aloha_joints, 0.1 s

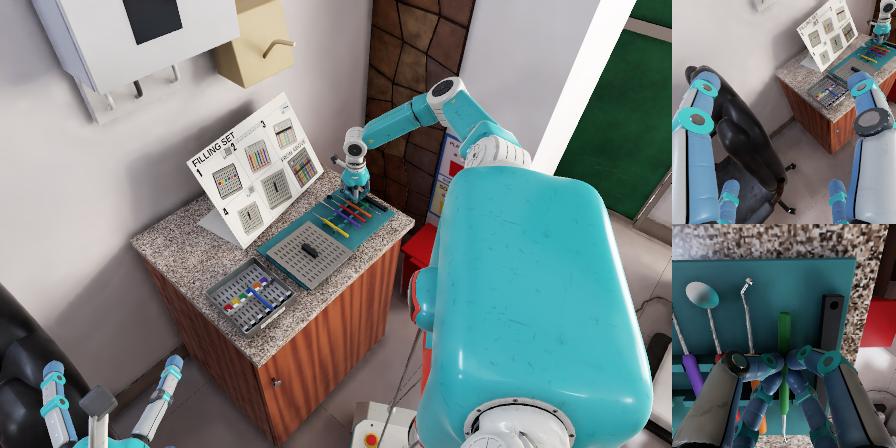R joints 28 80 -62 79 -90 55 -10, 350 -589 791, -2 0 -100, -97 -24 2, 7, tips 0 -9 121, 12 0 122, 0 11 122, -11 0 122. L joints 48 74 7 102 -67 85 -77, 441 330 1340, 47 -71 -52, -62 -69 38, 126, tips 0 73 123, 73 0 123, 0 -73 123, -73 0 123. Torso joints 510. Base. Camera 202 442 1792, 13 -66 -74, -98 -21 1
[0.830, 1.298, 0.123, 1.781, -1.164, 1.484, -1.337, 1.00, 0.000, 0.073, 0.123, 0.073, 0.000, 0.123, 0.000, -0.073, 0.123, -0.073, 0.000, 0.123, 0.491, 1.402, -1.088, 1.385, -1.576, 0.953, -0.170, 0.06, 0.000, -0.009, 0.121, 0.012, 0.000, 0.122, 0.000, 0.011, 0.122, -0.011, 0.000, 0.122, 0.510, 0.000, 0.000, 0.000]

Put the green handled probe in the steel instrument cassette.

[0.830, 1.298, 0.122, 1.781, -1.164, 1.484, -1.336, 1.00, 0.000, 0.073, 0.123, 0.073, 0.000, 0.123, 0.000, -0.073, 0.123, -0.073, 0.000, 0.123, 0.491, 1.409, -1.087, 1.392, -1.573, 0.956, -0.165, 0.00, 0.000, 0.003, 0.114, -0.010, 0.000, 0.108, 0.000, -0.010, 0.108, 0.011, 0.000, 0.107, 0.510, 0.000, 0.000, 0.000]
